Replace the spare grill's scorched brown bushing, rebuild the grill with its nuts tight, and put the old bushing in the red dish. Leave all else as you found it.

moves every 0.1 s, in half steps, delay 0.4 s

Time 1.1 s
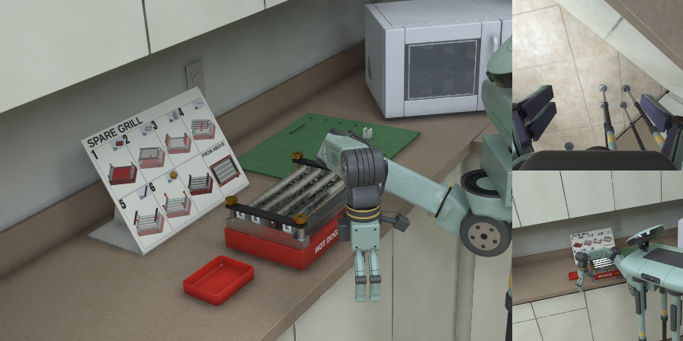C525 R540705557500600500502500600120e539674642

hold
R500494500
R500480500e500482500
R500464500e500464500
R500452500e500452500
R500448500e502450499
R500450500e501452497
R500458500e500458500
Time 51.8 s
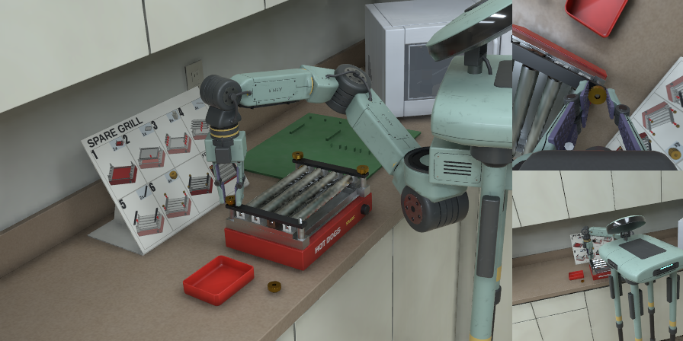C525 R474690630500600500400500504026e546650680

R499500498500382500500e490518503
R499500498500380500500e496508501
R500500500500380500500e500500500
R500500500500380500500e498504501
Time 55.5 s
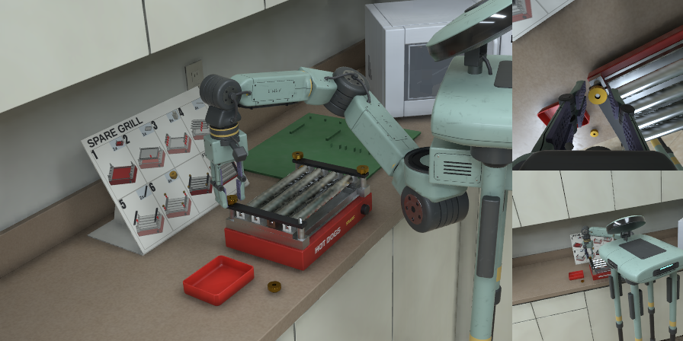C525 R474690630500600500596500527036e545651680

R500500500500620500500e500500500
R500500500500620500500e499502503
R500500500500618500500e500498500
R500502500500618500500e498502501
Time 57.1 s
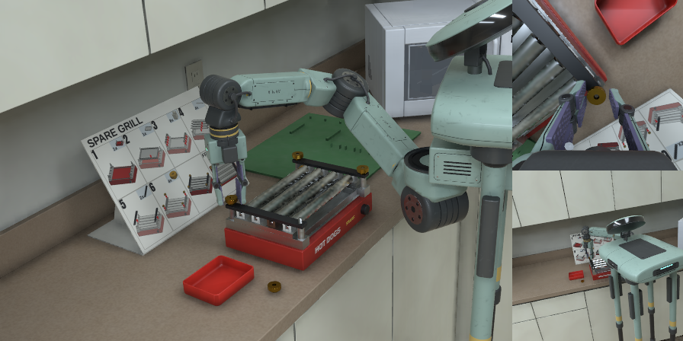C525 R474690630500600500400500493036e545651681

hold
hold
hold
hold
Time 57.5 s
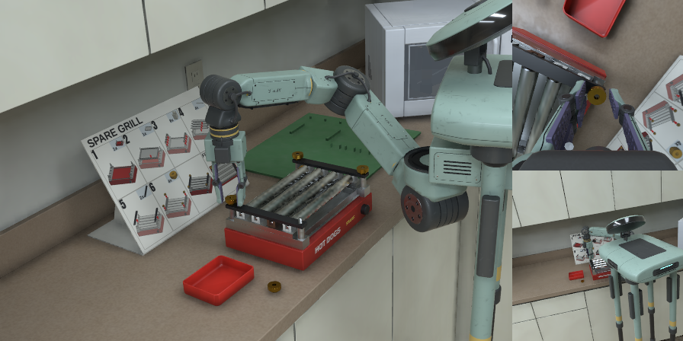C525 R474690630500600500401500516036e546650680

hold
hold
hold
R498500501500492500500
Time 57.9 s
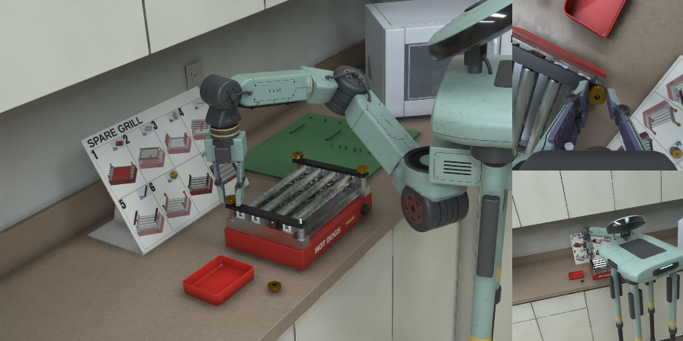C525 R474690630500600500401500516026e546650680

R498500501500454500500e487524506
R497500499500410500500
R497500499500384500500
R499500498500382500500
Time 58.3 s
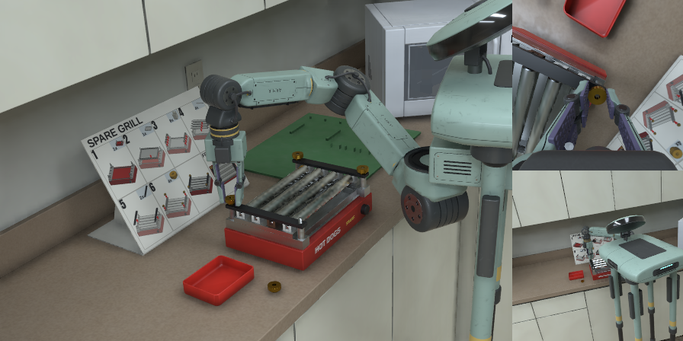C525 R474690630500600500401500515026e546650680

R500500500500380500500e485528505
R500500500500382500500e490518503
R500500500500382500500e500498500
R500500500500380500500e498504501
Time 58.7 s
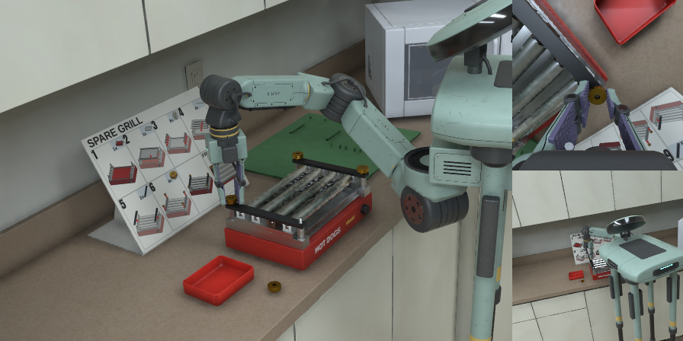C525 R474690630500600500411500455026e541658682

R500500500500380500500e502496499
R500500500500380500500e498506501
R500500500500380500500e502496499
R500500500500380500500e500500500
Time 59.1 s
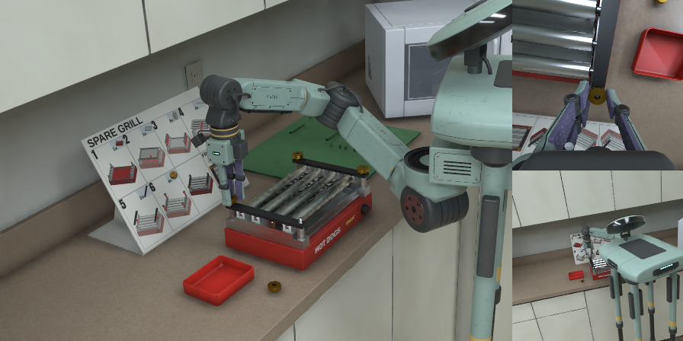C525 R474690630500600500473500404026e540660683

R500500500500380500500e504494499
R498500501500382500500e500502500
R498500501500380500500e502498499
R498500501500382500500e498504501
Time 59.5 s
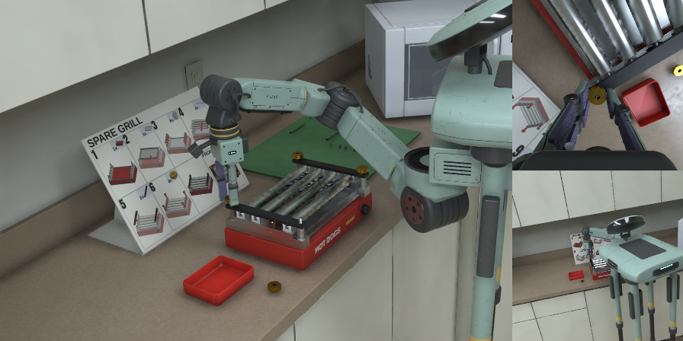C525 R474690630500600500554500416026e541660683

R498500501500380500500e500500500
R498500501500382500500e503496501
R498500501500384500500e503498501
R498500501500382500500e502498499
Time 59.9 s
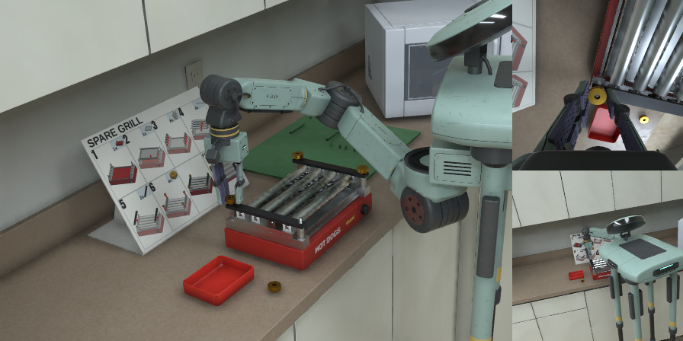C525 R474690630500600500599500484026e541660682

R498500501500382500500e498504501
R498500501500380500500e500500500
R498500501500380500500e498504501
R498500501500388500515
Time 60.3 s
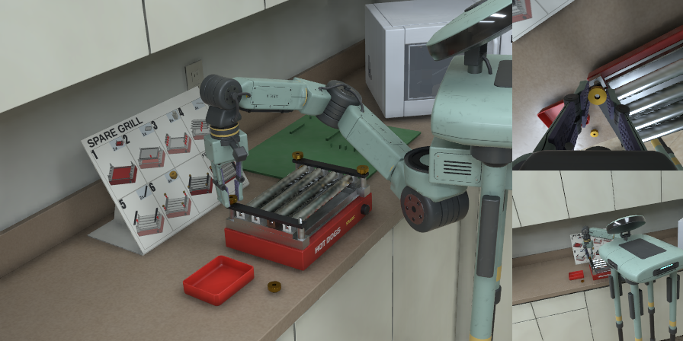C525 R474690630500600500579500562026e541659682

R498500501500428500510
hold
hold
hold
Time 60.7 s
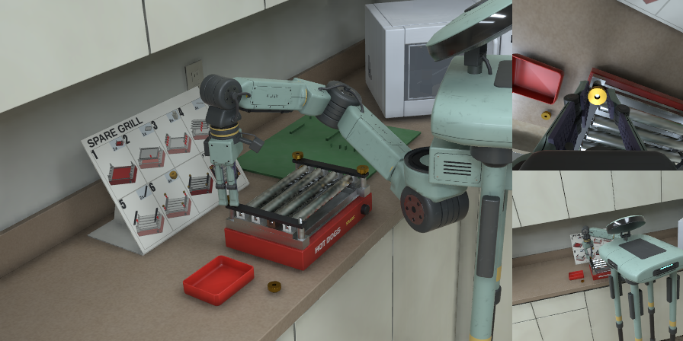C525 R474689630500600500506500600026e540661683

hold
R500500500500546500500
R500500500500592500500
R502500499500616500500e528454495
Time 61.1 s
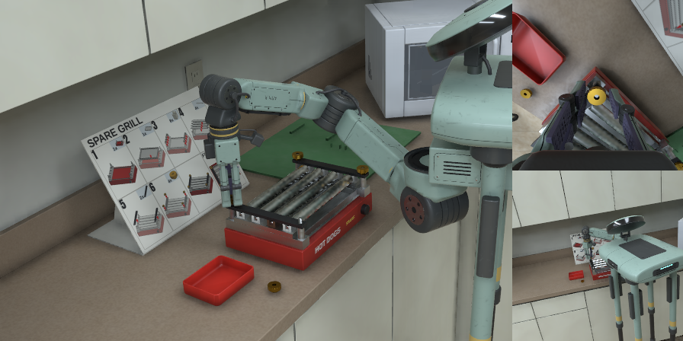C525 R474689630500600500485500599036e539662683

R500500500500618500500
R500498500500618500500
R500500500498620501500e513480496
R500500500498618501500e508492499
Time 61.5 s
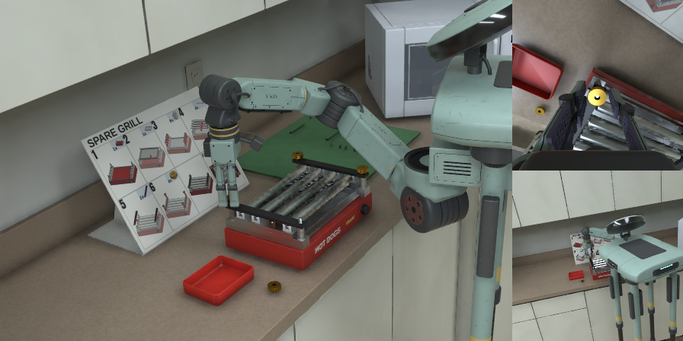C525 R474690630500600500535500594036e542657682

R500500500500618500500e500500500
R499498498500616500500e498502501
R499500498500618500500e500500500
R500500500500618500500e498504501
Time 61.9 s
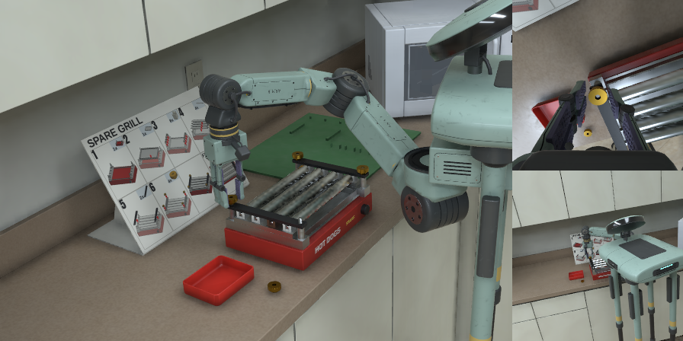C525 R474690630500600500593500536036e545651681

R500500500500620500500e504494499
R500500500500620500500e500498500
R500500500500618500500e501494497
R499500498500618500500e500502500
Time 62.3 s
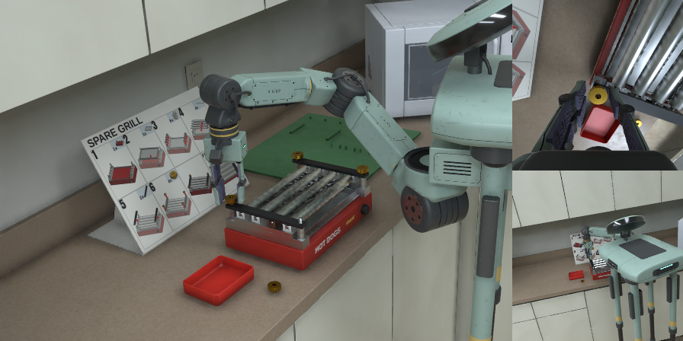C525 R474689630500600500590500456036e545651681

R500500500500620500500e498502501
R500500500500618500500e500498500
R500500500500618500500e498502501
R500500500500618500500e499500498
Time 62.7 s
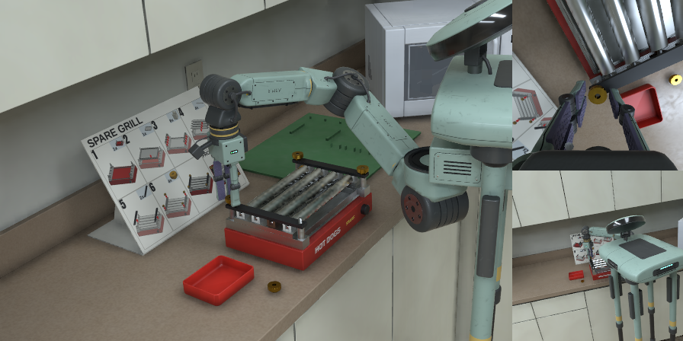C525 R474690630500600500526500404036e545651680

R498500501500616500500e498504501
R498500501500616500500e498502501
R500500500500620500500e500498500
R500500500500618500500e500502500
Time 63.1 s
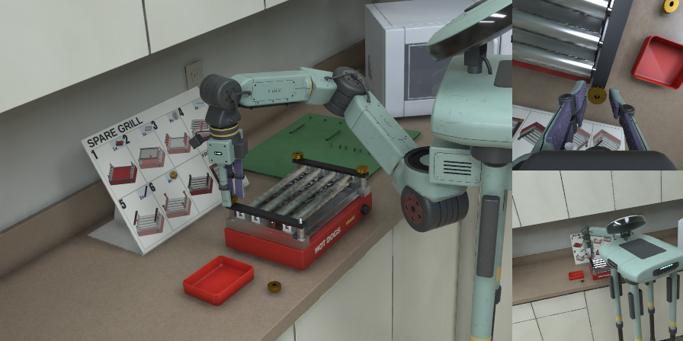C525 R474690630500600500446500416036e545651681

R501500502500612500500e504494499
R500500500500570500500
R500500500500530500500
hold
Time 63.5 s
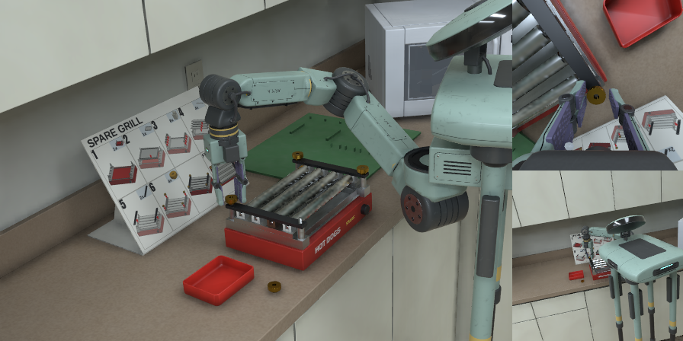C525 R474689630500600500401500484036e545651681

R501500502500500500464
hold
R500500500
hold
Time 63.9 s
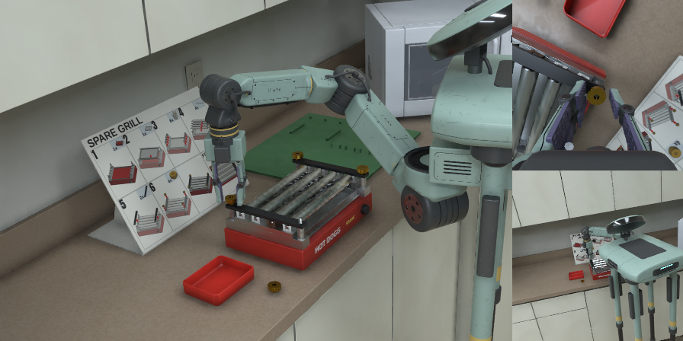C525 R474690630500600500401500516036e546650680

hold
hold
hold
hold
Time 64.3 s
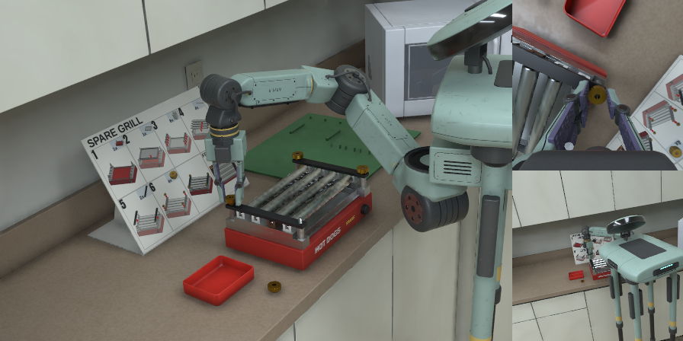C525 R474689630500600500401500515026e546650680

R497500499500492500500
R497500499500454500500
R497500499500410500500
R497500499500386500500
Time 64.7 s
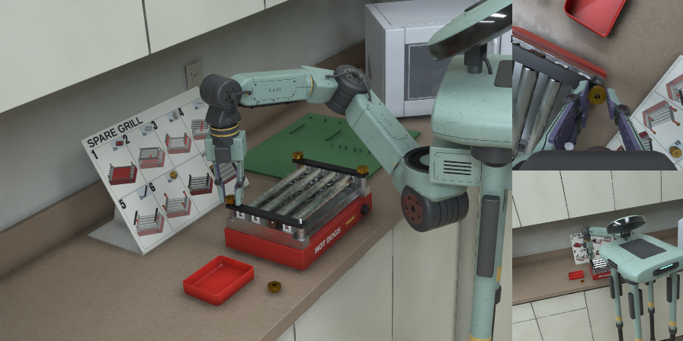C525 R474689630500600500401500515026e546650680

R499500498500382500500e471550509
R499500498500380500500e481534506
R500500500499380498500e490516501
R500500500500382500500e500502500
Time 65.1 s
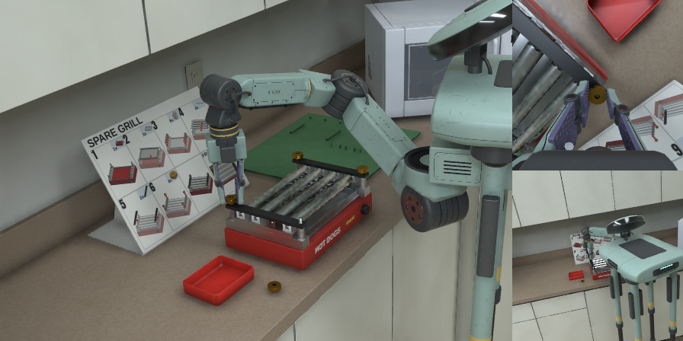C525 R474689630500600500406500465026e543655682

R500500500500382500500e498504501
R500500500500380500500e500500500
R500500500500380500500e498504501
R500500500500382500500e500500500
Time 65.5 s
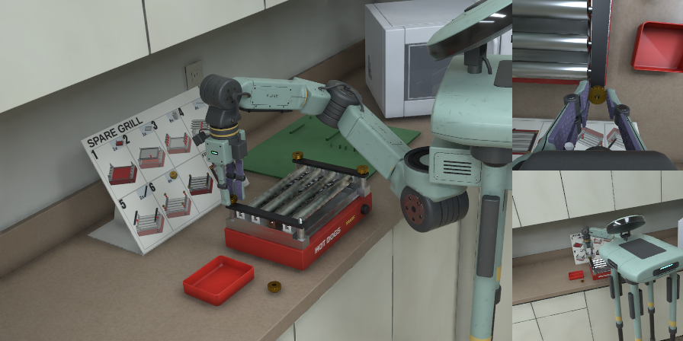C525 R474689630500600500463500407026e541659682

R501500502500380500500e498502501
R501500502500382500500e504494499
R499500503500382500500e497502499
R499500503500382500500e502496499
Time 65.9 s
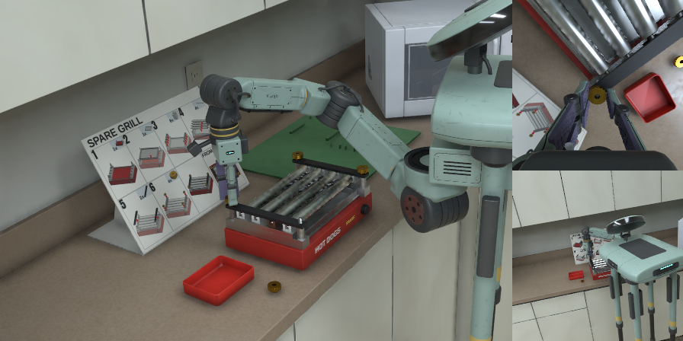C525 R474689630500600500545500411026e540660682

R499500503500380500500e496506501
R499500503500380500500e500498500
R499500503500382500500e500500500
R499500503500382500500e504494499
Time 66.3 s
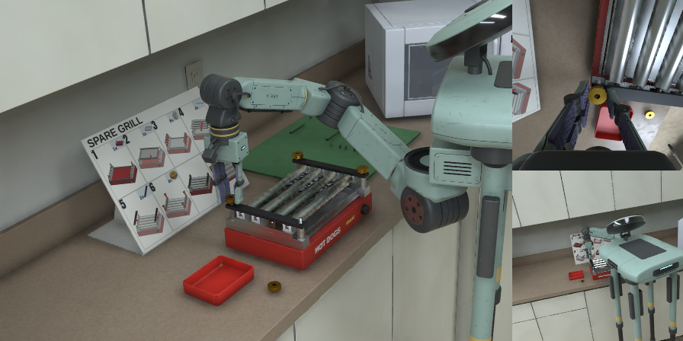C525 R474689630500600500596500472026e541660682

R497500503500380500500e497502499
R496500501500382500500e500500500
R496498501501382502500e496504499
R496496501501380502500e500500500
